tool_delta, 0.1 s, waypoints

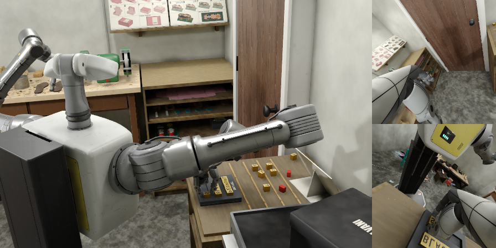R 34 772 1200, 6 100 1, -99 6 -10, 7, tips 16 35 134, 17 67 135, 7 48 68, -11 46 60. L -527 486 1617, 0 100 0, -64 0 -77, 104, tips 9 10 133, 25 -112 135, 6 -113 135, -11 -113 131. Camera 823, -2 39 92, 100 5 0

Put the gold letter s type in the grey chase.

R501499502494500500493t503521493i502481493m500500500r500499501 L499500500
